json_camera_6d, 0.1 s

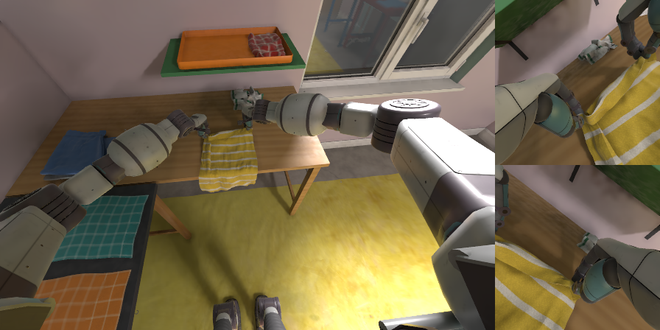R 1 -202 986, -5 47 88, -27 -85 44, 0, tips 21 53 151, 28 70 154, 6 67 153. L -223 -155 953, 1 46 89, -7 88 -46, 0, tips 24 -54 151, 30 -74 155, 6 -68 153. Base. Head -6 54. Camera 748, 0 -58 -81
{"right": {"position": [0.001, -0.202, 0.986], "rotation": [-0.960, 0.222, -0.169, -0.275, -0.855, 0.440], "gripper": 0.000, "thumb": [0.021, 0.053, 0.151], "index": [0.028, 0.070, 0.154], "middle": [0.006, 0.067, 0.153]}, "left": {"position": [-0.223, -0.155, 0.953], "rotation": [0.998, 0.052, -0.041, -0.065, 0.885, -0.461], "gripper": 0.000, "thumb": [0.024, -0.054, 0.151], "index": [0.030, -0.074, 0.155], "middle": [0.006, -0.068, 0.153]}, "base": [0.000, 0.000, 0.000], "head": [-0.099, 0.951]}

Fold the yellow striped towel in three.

{"right": {"position": [0.002, -0.203, 0.986], "rotation": [-0.960, 0.221, -0.169, -0.274, -0.855, 0.440], "gripper": 0.000, "thumb": [0.025, 0.075, 0.141], "index": [0.029, 0.052, 0.147], "middle": [0.007, 0.060, 0.150]}, "left": {"position": [-0.223, -0.155, 0.953], "rotation": [0.998, 0.052, -0.041, -0.065, 0.885, -0.461], "gripper": 0.000, "thumb": [0.025, -0.076, 0.141], "index": [0.029, -0.053, 0.147], "middle": [0.006, -0.062, 0.150]}, "base": [0.000, 0.000, 0.000], "head": [-0.097, 0.951]}
